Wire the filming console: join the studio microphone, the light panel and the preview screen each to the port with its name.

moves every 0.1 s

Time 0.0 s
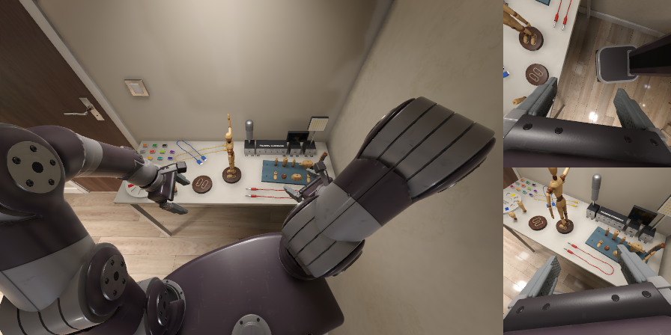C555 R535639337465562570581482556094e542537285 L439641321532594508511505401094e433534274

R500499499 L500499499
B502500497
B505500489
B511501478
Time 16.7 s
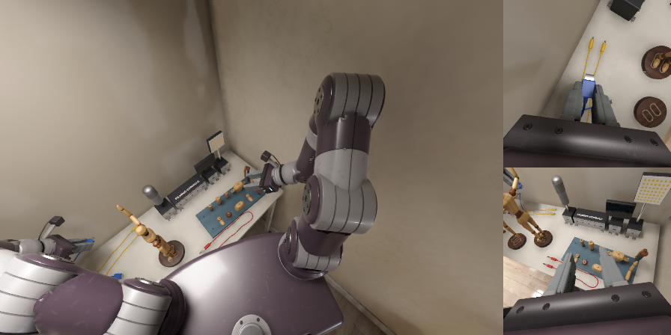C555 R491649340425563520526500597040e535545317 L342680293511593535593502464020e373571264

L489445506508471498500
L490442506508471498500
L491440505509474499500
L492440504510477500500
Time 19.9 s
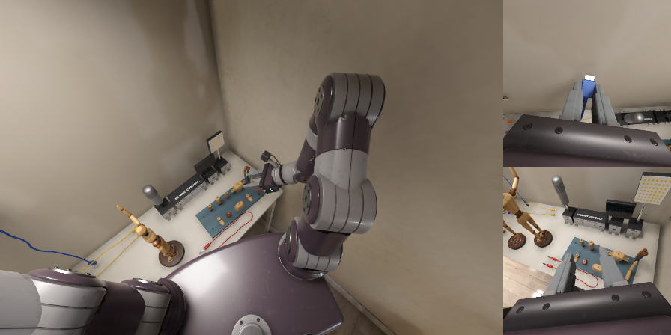C555 R491649340425563520526500597040e535545317 L331596296454564561580500560020e420530249

hold
hold
hold
hold
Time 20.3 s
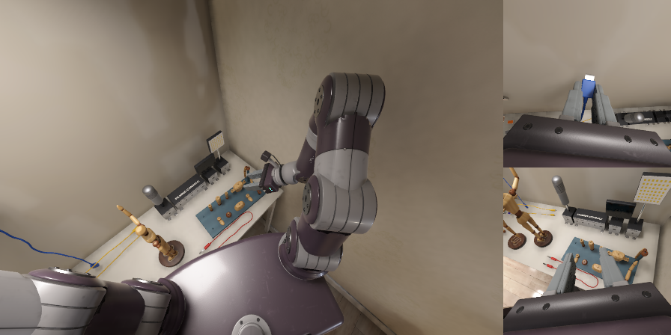C555 R491649340425563520526500597040e535545317 L331596296454564561580500560020e420530249

hold
hold
hold
hold
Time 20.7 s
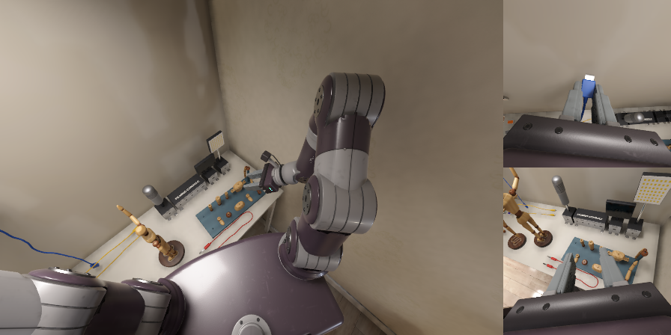C555 R491649340425563520526500597040e535545317 L331596296454564561580500560020e420530249

hold
hold
hold
hold
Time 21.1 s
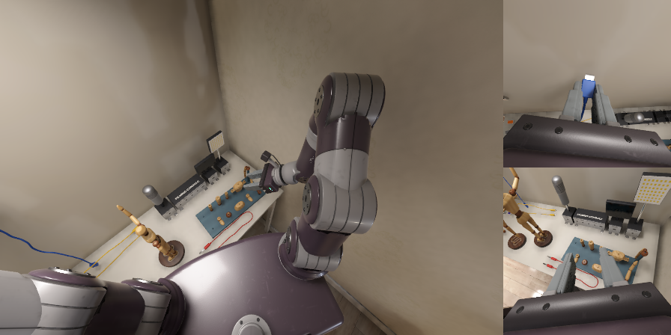C555 R491649340425563520526500597040e535545317 L331596296454564561580500560020e420530249

L502500499
L506507497499501500500
L512517495498502499500
L520529493497504498500
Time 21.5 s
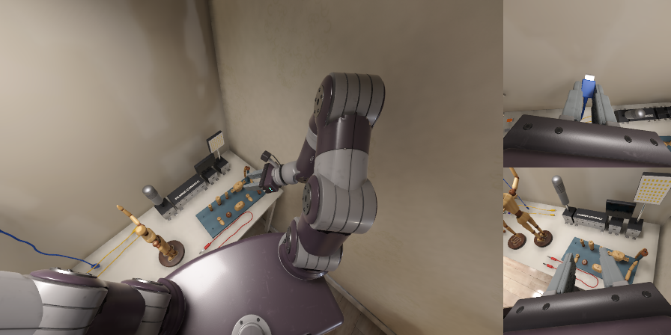C555 R491649340425563520526500597040e535545317 L334601295456566561581500558020e420530249

L526538491497505498500
L529543490496506497500
L530545490495506497500
L530544490495506497500
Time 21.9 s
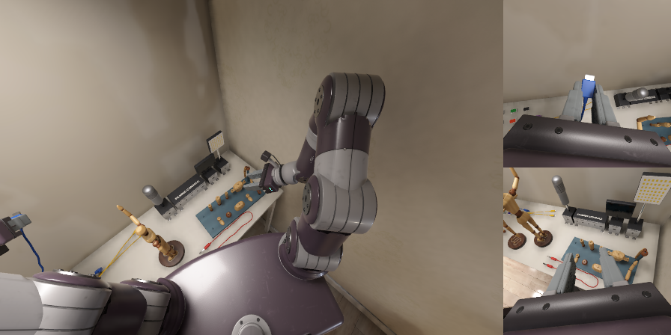C555 R491649340425563520526500597040e535545317 L346620291463571561586501551020e418532249

L528541490496506497500
L523533492497505498500
L516523494497503499500e490503501
L509511497
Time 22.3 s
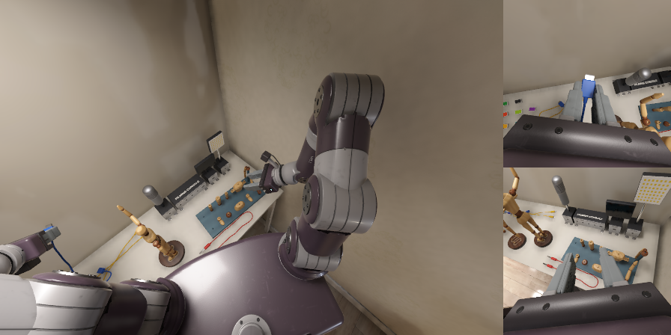C555 R491649340425563520526500597040e535545317 L355633288469574560589501546020e414534249

L503503499
hold
hold
hold
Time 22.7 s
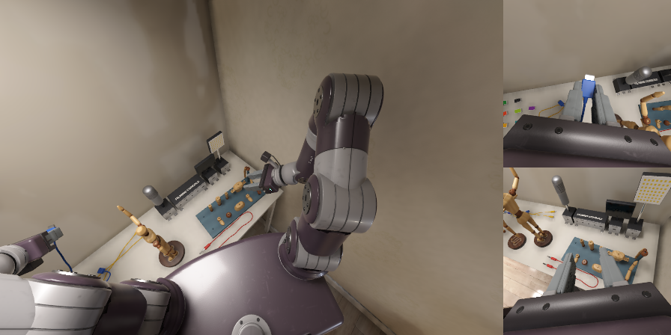C555 R491650340425563520526500597040e535545317 L355633288469574559589501546020e413534249

hold
hold
hold
hold
hold
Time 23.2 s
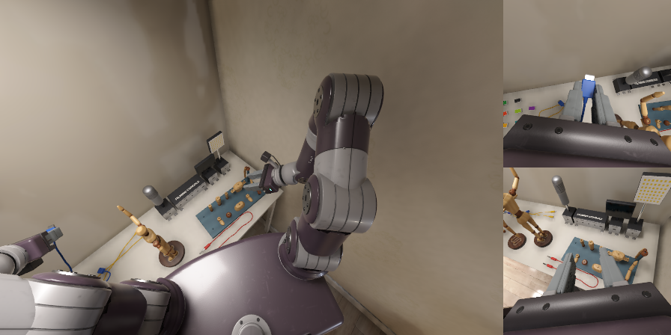C555 R491650340425563520526500597040e535545317 L355633288469574559589501546020e413534249

L500491504500500499500
L500481509
L499469515
L498460520499500500500
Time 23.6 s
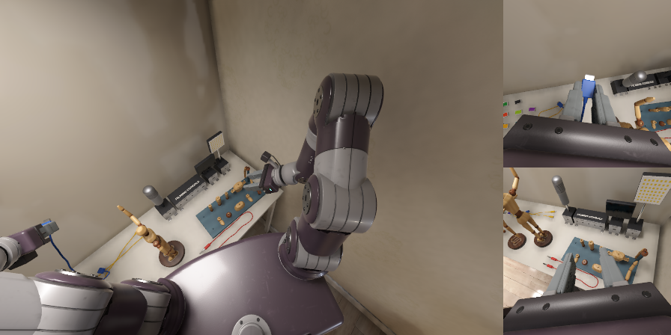C555 R491650340425563520526500597040e535545317 L354626292470575559589500546020e418532249

L498452524499500499500
L498450526499500499500
L501452528499501500500
L505458531498502501500
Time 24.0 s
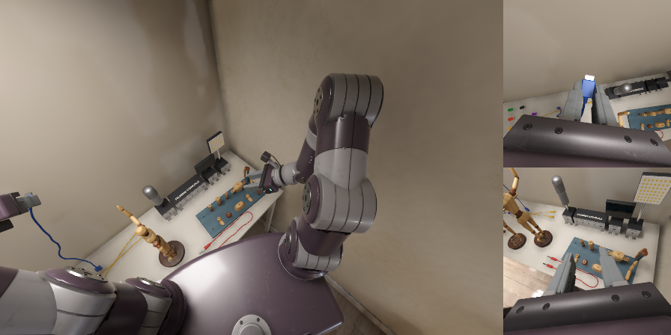C555 R491650340425563520526500597040e535545317 L353606303470577557589501546020e428528250

L513471534498505502500
L520487536497508503500
L528504537497511504500
L533518537497513505500
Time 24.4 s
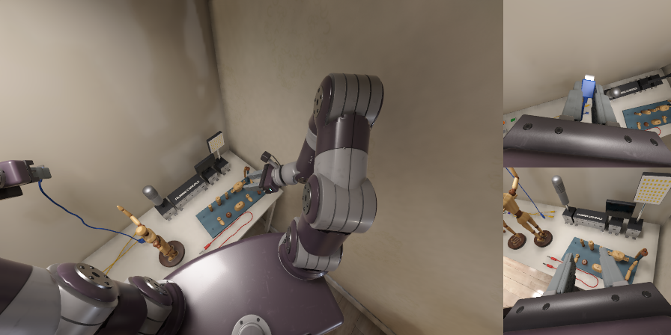C555 R491650340425563520526500597040e535545317 L360600318472578556593508536020e431528252

L536527535497515505500
L536532532497515505500
L535536530497515503500
L534538530497516501500
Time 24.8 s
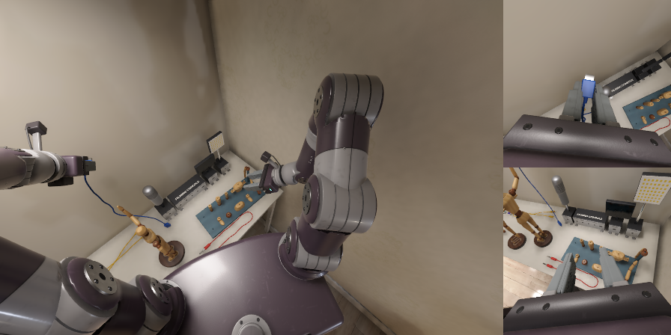C555 R491650340425563520526500597040e535545317 L375613333479579557598516514020e428529258

L533541529496516499500
L532542528496516497500
L530544527496517495500
L529545526496517493500
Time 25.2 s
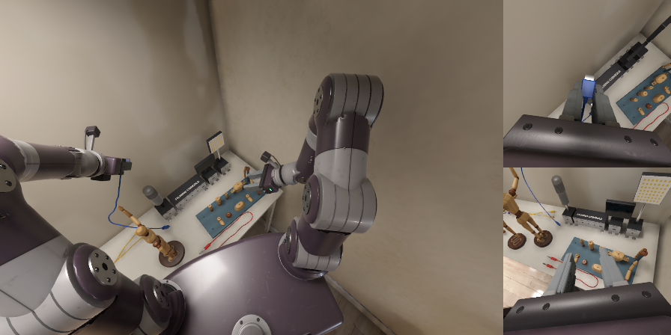C555 R491650340425563520526500597040e535545317 L388630346495583555599513490020e421535272

L528546525496517492500
L528545524497516492500
L530545522497512492500
L533545518496508492500
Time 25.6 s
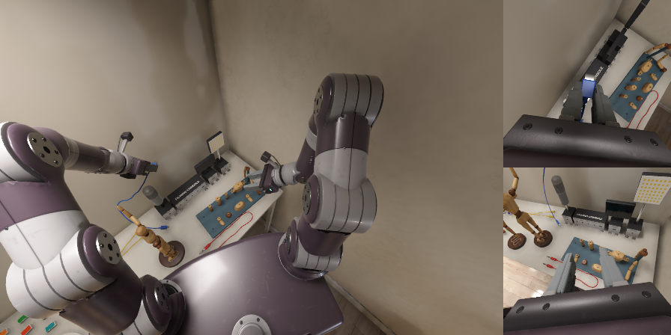C555 R491650340425563520526500597040e535545317 L400649357516586549595500468020e415548289

L536545513495504492500
L538544509495500492500
L539543504494494493500
L540542500494489494500
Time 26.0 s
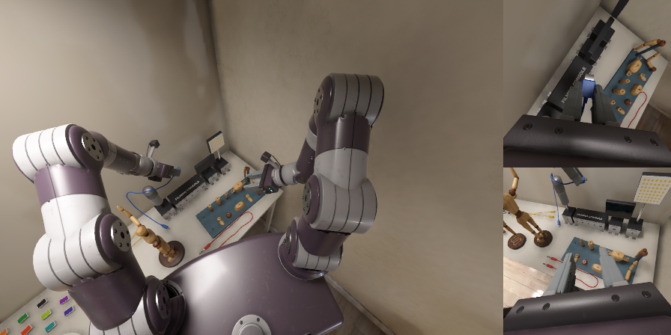C555 R491650340425563520526500597040e535545317 L416668362526587542594488468020e417560302

L541542498494484495500
L539542497493480496500
L534542497493476498500e529527519
Re501500501 L527541499494473500500e532529515
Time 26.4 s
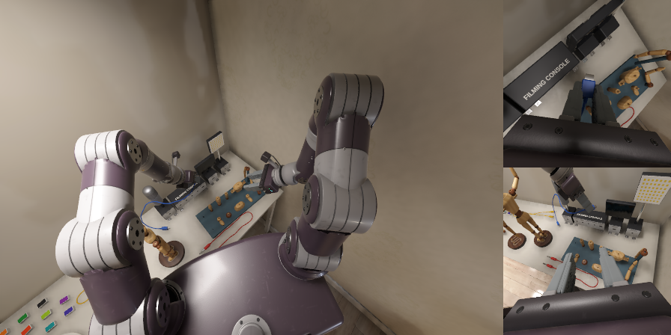C555 R491650340425563520526500597040e535545317 L432685363520590540598480496020e428571310

L517539500495471503500
L510536500495471505500
L504530500495472506500
Re500500502 L500526499496474506500e521545476
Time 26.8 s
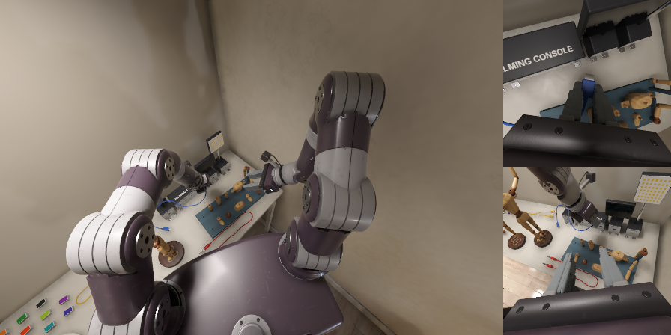C555 R491649340425563520526500597040e534544317 L437699365498593537592487536020e440586308

L497523499497475506500
L496523500497474507500
L496521501497477507500
L497516500498482505500
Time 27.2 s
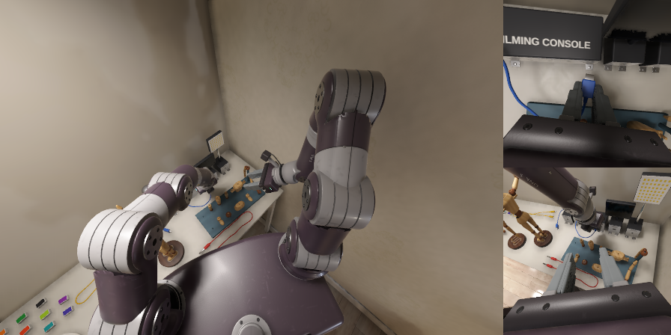C555 R491648340425563520526500597040e534544317 L437708366478593529575497566020e447601305

L498509498499489503500
L499503497
hold
hold
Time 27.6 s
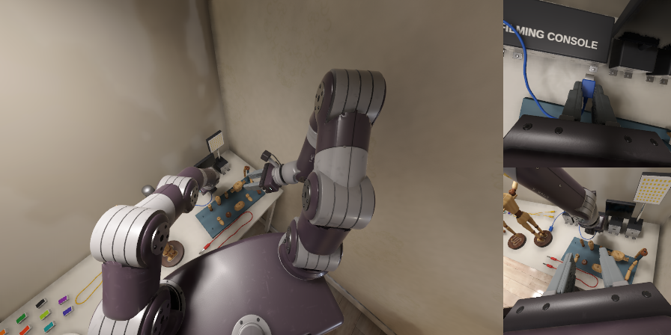C555 R491648340425563520526500597040e534544317 L436711366472593526568500573020e448605306

hold
hold
L499500499
L498500498
hold
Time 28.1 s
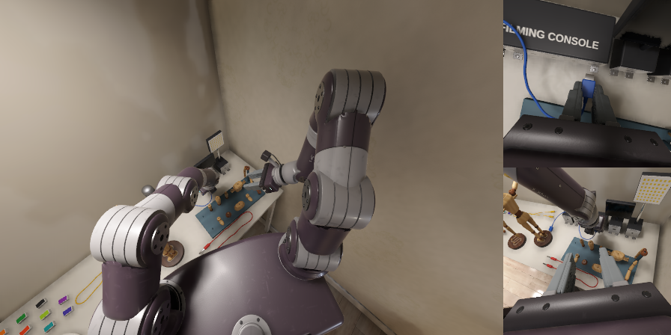C555 R491648340425563520526500597040e534544317 L436711366473593526568500573020e448605306

L499500499
hold
hold
L501489499500503500500
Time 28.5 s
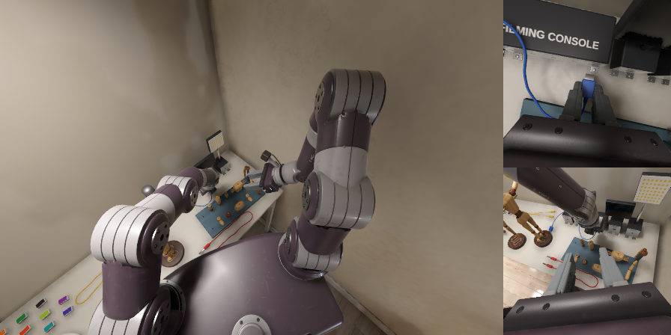C555 R491648340425563520526500597040e534544317 L436711366473593526568500573020e448605306

L502479499500506499500
L504467500501510499500
L507458503501514499500
L512453509503517499500
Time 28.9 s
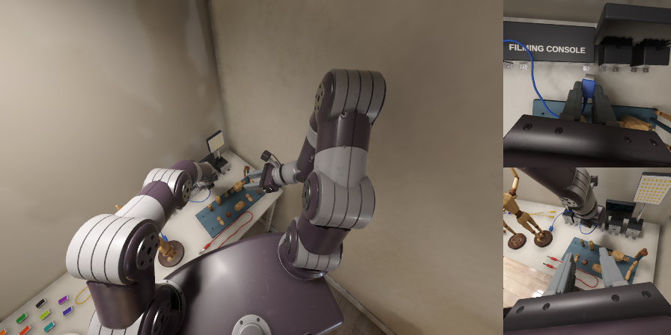C555 R491648340425563520526500597040e535544317 L439696368479592532580498560020e447593303

L517453517505519500500
L522457525507520501500
L526462532509520501500
L529469537511520502500
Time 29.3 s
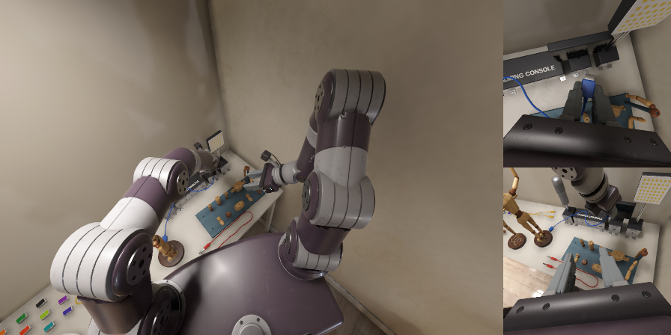C555 R491648340425563520526500597040e534544317 L448679379488588546594494534020e449581302

L530475540513519502500
L530479539513518502500
L527481536512516502500
L522485528510513502500
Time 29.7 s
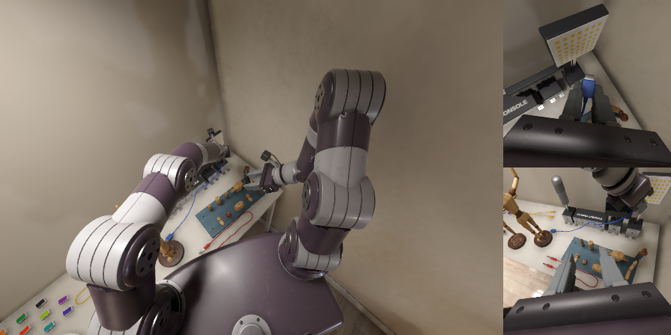C555 R491648340425563520526500597040e534544317 L460671396499578562599494509020e452582305

L515489520507509501500
L507493510504505500500
hold
hold
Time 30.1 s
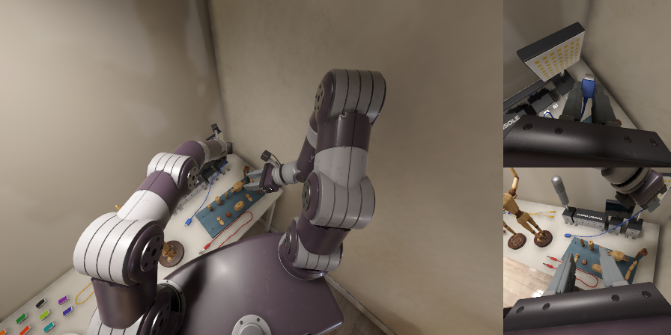C555 R491648340425563520526500597040e534544317 L463669399503575566600495502020e453584307

hold
hold
hold
hold
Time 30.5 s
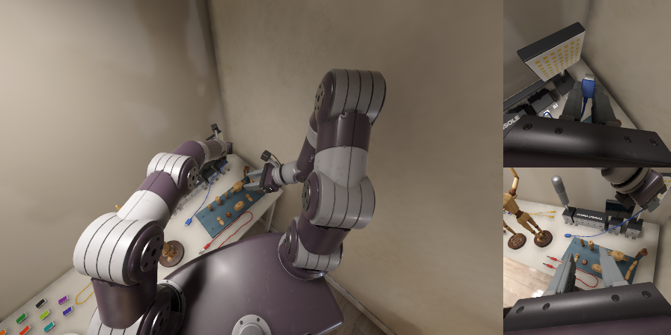C555 R491648340425563520526500597040e534544317 L463669400503575566600495502020e453584307

hold
hold
L497508494498495499500
L494518488495490498500
Re500500501 L490529481491485497500e503518499
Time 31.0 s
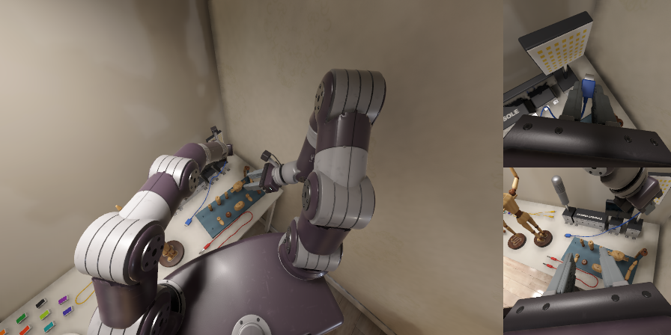C555 R491648340425563520526500597040e534544317 L462673397499578563599493509020e453586306

L487538476489481496500
L484546474488477497500
L482549475488474497500
L482550478489472498500
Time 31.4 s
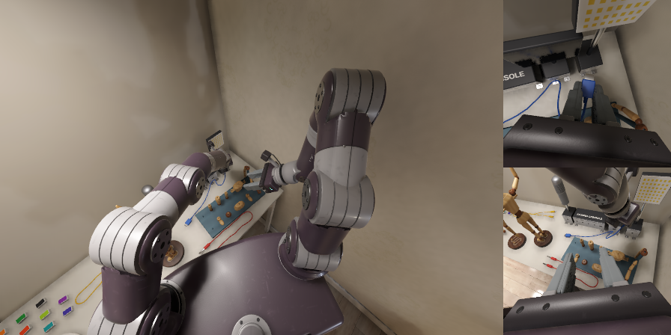C555 R491648340425563520526500597040e534544317 L456691388486587546590493542020e454597308

L482550480490473499500
L484546483492477500500
L487540488494482500500
L491531494497489500500
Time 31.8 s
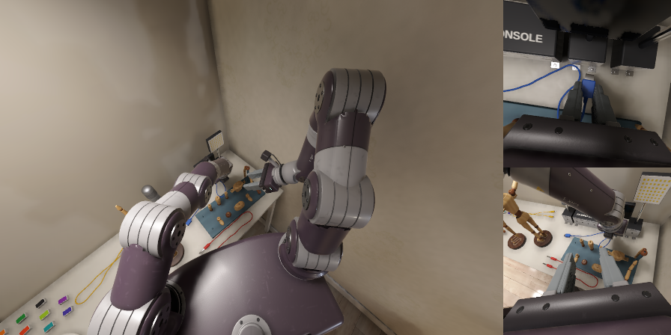C555 R491648340425563520526500597040e534544317 L449711381474592527570499571020e455614312

L494522498499496500500
L496511501
L496503502
hold
